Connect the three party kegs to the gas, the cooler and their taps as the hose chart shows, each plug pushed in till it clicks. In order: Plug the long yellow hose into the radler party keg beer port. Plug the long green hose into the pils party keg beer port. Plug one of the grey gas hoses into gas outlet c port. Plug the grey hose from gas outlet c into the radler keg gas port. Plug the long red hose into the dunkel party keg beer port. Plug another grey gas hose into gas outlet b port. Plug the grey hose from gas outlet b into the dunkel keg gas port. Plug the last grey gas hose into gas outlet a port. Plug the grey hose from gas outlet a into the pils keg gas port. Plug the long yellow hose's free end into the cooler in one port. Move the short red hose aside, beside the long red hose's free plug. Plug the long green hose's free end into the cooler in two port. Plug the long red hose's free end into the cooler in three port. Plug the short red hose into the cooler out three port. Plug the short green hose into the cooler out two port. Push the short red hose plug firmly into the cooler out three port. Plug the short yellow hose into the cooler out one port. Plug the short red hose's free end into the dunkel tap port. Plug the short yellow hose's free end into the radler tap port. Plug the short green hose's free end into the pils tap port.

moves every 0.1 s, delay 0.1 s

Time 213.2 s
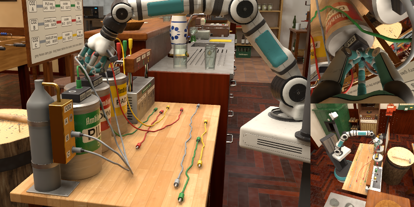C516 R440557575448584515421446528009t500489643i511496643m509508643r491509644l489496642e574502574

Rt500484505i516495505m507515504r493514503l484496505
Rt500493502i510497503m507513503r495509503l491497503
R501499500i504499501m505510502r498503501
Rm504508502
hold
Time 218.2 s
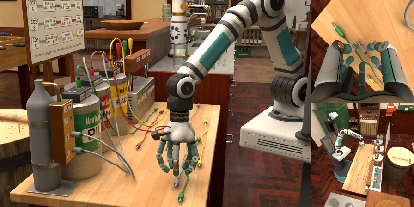C516 R517620508497599489520511597049t500468647i531490647m519527647r481526647l469490647e589496556

R498511503501499488500
R499511503501499489500
R500511502
R500512501500500498500
R501510501
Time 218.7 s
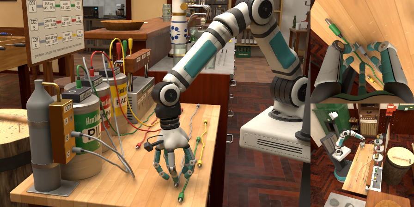C516 R517626509515598491520506598049t500468647i531490647m519527647r481526647l469490647e580502553

R501507501
R501504501
R501503501t500502500i498500500m499498500r501498500l502500500
Rt500504500i495501500m497496500r503496500l505501500
Rt500504500m497496500r503496500
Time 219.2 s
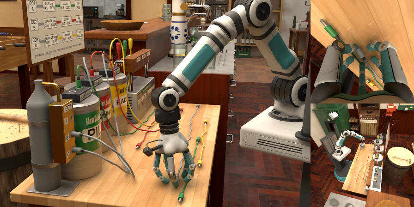C516 R517629509515598490521507598048t500468646i531490647m519526647r481526647l469490647e578504553

Rt500504500i495502500m497496500r503496500l505502500
R502503502501500501500t500505500i495502500m497496500r503496500l504502500
R503503502500500504500t500505500r502497500l503501500
R504503502500501507500t500503498i497501498m498497498r502497498l503501498
R504504502499501510500t500504497i496501497m497496497r503496497l505501497
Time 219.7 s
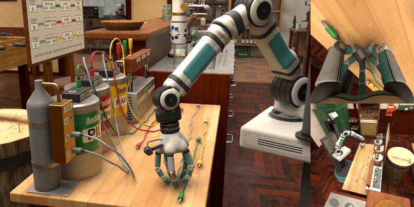C516 R517629509512599489521509597037t500470647i524492647m515521647r485520647l476492647e580503553

R504504502499501511500t500504498i497501498m498497498r502497498l504501498
R503503502499501508500t500506499i496501499m497497499r502497499l504501499
R502502502499500504500
R502503502
R502503501500500500500r501499500
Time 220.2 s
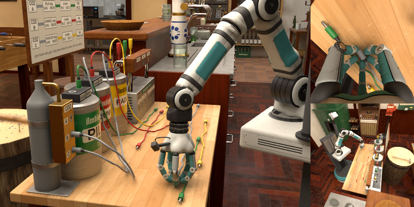C516 R517630509497599485520515597028t500474646i519494644m512516644r488516644l481494644e585499555

R502503501500500500500m500499500l501501500
Rr501499500
hold
Rl501500500
R502502502500500500500
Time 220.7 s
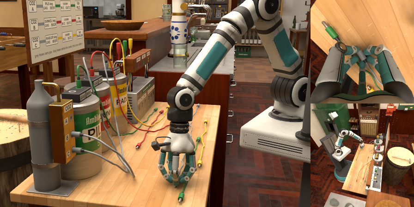C516 R517630509496599484520516597027t500474645i518494644m511516644r489515645l483495644e585499555

R502502503493500501500t500502500i501500501l499499500
R503501504487500502500m500501501r499501501l498499501
R502499505484500503500t500501500i502500501m501501501
R502499504483500504500
R502499504483500504500
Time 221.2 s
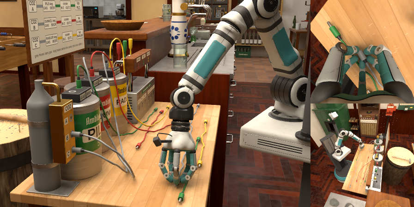C516 R518630510494595468520532593026t500475646i519494645m512515645r489515645l482494645e586497559

R502500504483500504500
R501500504482500503500m500502501
R501500504482500503500
R501501504482500504500i500499501
R501501503483500504500m501502501r499502501l499500501
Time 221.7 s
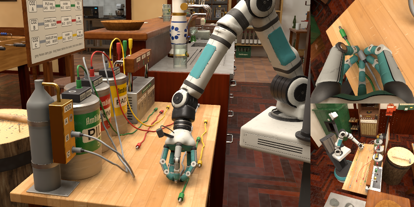C516 R518629511488579440517561577026t500474646i520494645m511515645r489515645l481494645e584497565

R501501502489500503500
hold
hold
hold
hold
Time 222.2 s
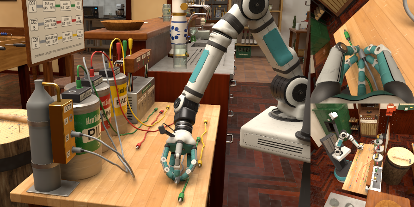C516 R518628512485569429514573567025t500475646i520493646m511514644r488513645l480494646e580499568

Ri501500500m502503502l499500500
Rt500500501i503499500m503505502r498506502l497499500
Ri504499501m504506502r498507502l496499501
Ri499501501m501502502r500503502l501500501
Rt500504500i496502500m500500502r502501502l504501500
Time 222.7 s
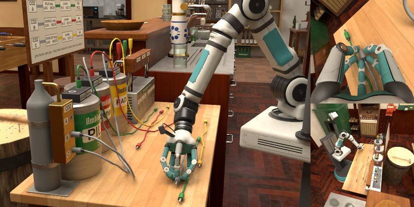C516 R518628512485569429514573567026t500475646i522493646m512515645r487514645l478493646e580499568

Rt500505500
Rt500503500i499500500m500502501r501503501l501500500
Rt500501499i497501499m498500499r502500499l503501499
Rt500501499i497501499r503500499l503501499
Rm498500500
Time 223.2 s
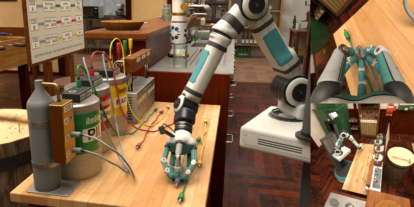C516 R518628512485569429514573567022t500479646i519494646m512514646r488513646l481494646e580499568

hold
hold
hold
Rr502501500
hold
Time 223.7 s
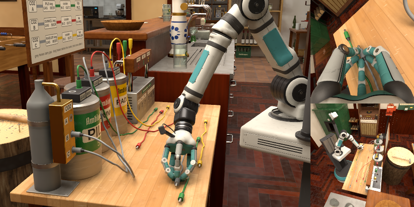C516 R518628512485569429514573567020t500480646i516495646m511513646r488512645l484495646e580499568

hold
Rt500503499i495502498m495496498r505497498l505502498
Rt500508496i488504493m491490493r509491493l512504493
Rt500513493i482506489m487485488r513486489l518506489
hold
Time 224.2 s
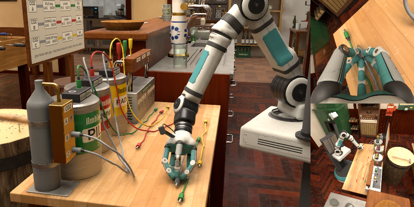C516 R518629511485569429514573567015t500483644i512496644m510511645r489510645l488496644e580499568

Rt500507496i489504493r513489490
hold
hold
hold
hold
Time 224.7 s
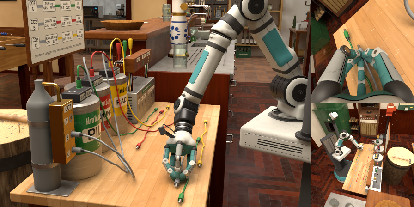C516 R518629511485568429514573567010t500488642i509497642m510509644r490508644l491496642e580499568

hold
hold
hold
hold
hold
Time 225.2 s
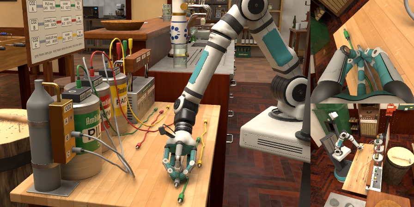C516 R518629511485568429514573567010t500488642i509497642m510509644r490508644l491496642e580499568

hold
hold
hold
hold
hold
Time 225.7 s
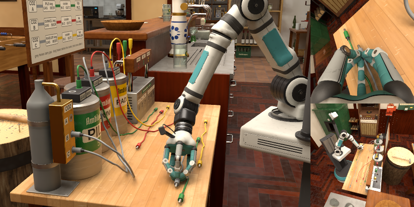C516 R518629511485568429514573567010t500488642i509497642m510509644r490508644l491496642e580499568

hold
hold
hold
hold
hold
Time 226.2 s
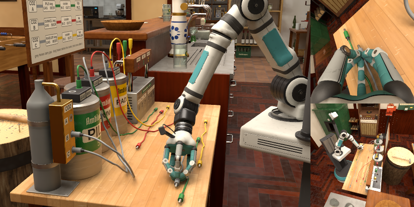C516 R518629511485568429514573567010t500488642i509497642m510509644r490508644l491496642e580499568

hold
hold
hold
hold
hold
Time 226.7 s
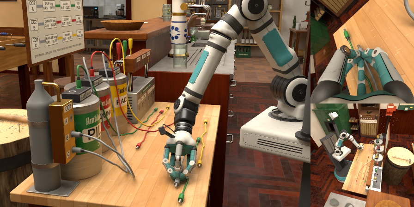C516 R518629511485568429514573567010t500488642i509497642m510509644r490508644l491496642e580499568

hold
hold
hold
hold
hold
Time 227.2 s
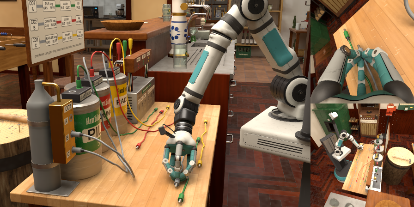C516 R518629511485568429514573567010t500488642i509497642m510509644r490508644l491496642e580499568

hold
hold
hold
hold
hold
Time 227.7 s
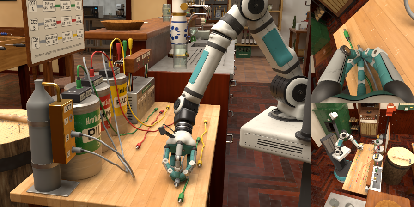C516 R518629511485568429514573567010t500488642i509497642m510509644r490508644l491496642e580499568

hold
hold
hold
hold
hold
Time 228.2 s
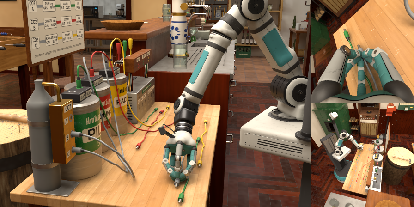C516 R518629511485568429514573567010t500488642i509497642m510509644r490508644l491496642e580499568

hold
hold
hold
hold
hold
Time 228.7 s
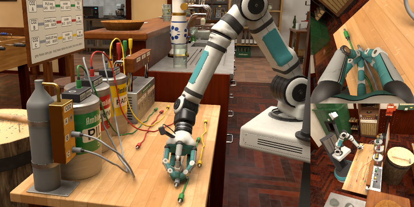C516 R518629511485568429514573567010t500488642i509497642m510509644r490508644l491496642e580499568

hold
hold
hold
hold
hold
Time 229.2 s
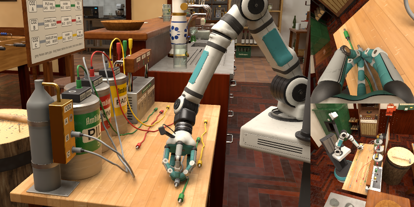C516 R518629511485568429514573567010t500488642i509497642m510509644r490508644l491496642e580499568

R501497500
R501493500
R501487500
R501481500
R501477500
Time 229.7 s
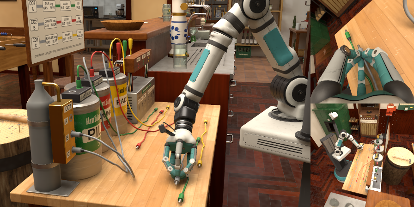C516 R518626511485568428514573567010t500488642i509497642m510509644r490508644l491496642e582498568

R501475500
R501480500
R501490500
R500497500
hold
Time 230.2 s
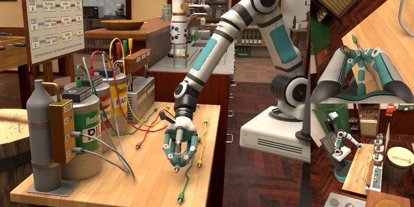C516 R518616511485568429514573567010t500488642i509497642m510509644r490508644l491496642e589494570

R501499501
hold
hold
hold
hold
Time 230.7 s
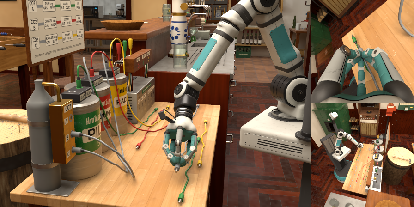C516 R518616511485568428514573567010t500488642i509497642m510509644r490508644l491496642e589494570

hold
hold
hold
hold
hold
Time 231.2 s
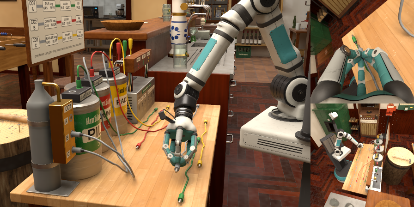C516 R518616511485568428514573567010t500488642i509497642m510509644r490508644l491496642e589494570

hold
hold
hold
hold
hold
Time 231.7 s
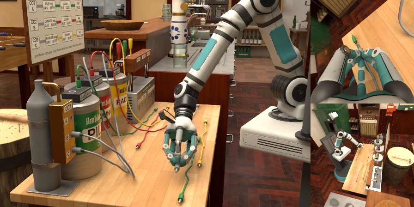C516 R518616511485568428514573567010t500488642i509497642m510509644r490508644l491496642e589494570

R495493497500506500500
R489486493500512501500
R486482491499516501500
R484480490499519501500
R482478490499519501500
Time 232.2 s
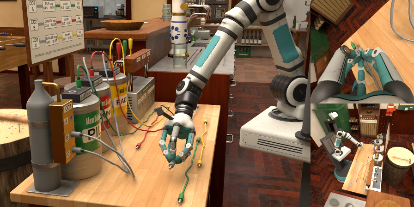C516 R513612509474568431524574563010t500488642i509497642m510509644r490508644l491496642e594492569

R482478490499519501500
R482477491499519501500
R483476491500519501500
R482475491500519501500
R482475491500519501500
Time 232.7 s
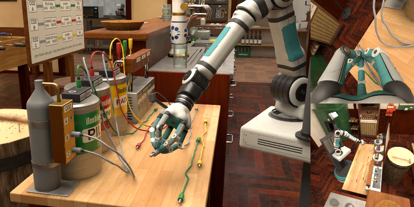C516 R502600504451567444543575550010t500488642i509497642m510509644r490508644l491496642e602489568

R482476492500519500500
R482477493500519501500
R482479493500519502500
R482481494500519502500
R479483494500519503500
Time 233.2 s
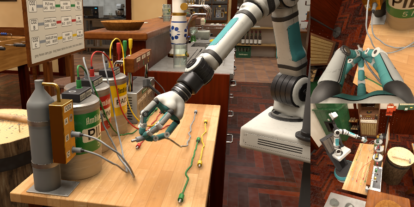C516 R492589500433566465557575532010t500488642i509497642m510509644r490508644l491496642e605489565

R477485495500519503500
R476487496500519503500
R475488497499519503500
R473489498499519502500
R471489499499519502500
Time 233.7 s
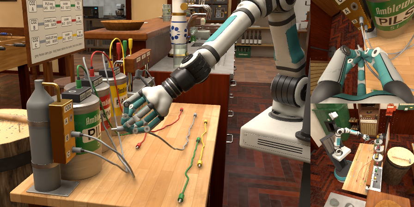C516 R478581498422562490562578510010t500488642i509497642m510509644r490508644l491496642e599492557

R472490500499517502500
R474492500499515502500
R476493501500513501500
R478495502500510501500
R480496503500505501500
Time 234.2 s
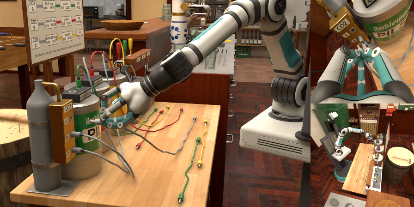C516 R463577498422561514560579490010t500488642i509497642m510509644r490508644l491496642e587500548

R483498504
R488498504
R492498503
R496499502
R498500501
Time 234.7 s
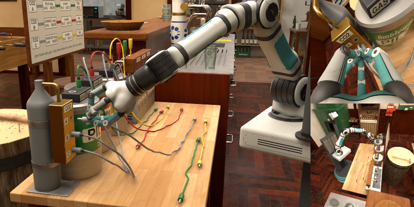C516 R455576500422560517559580488010t500488642i509497642m510509644r490508644l491496642e582504546

hold
hold
R501498501
hold
hold
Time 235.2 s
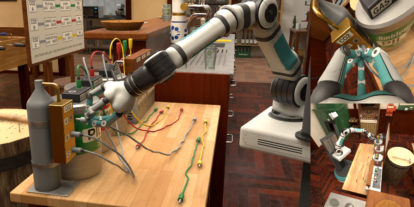C516 R454576500422560517559580488010t500488642i509497642m510509644r490508644l491496642e581505546

hold
hold
hold
hold
hold
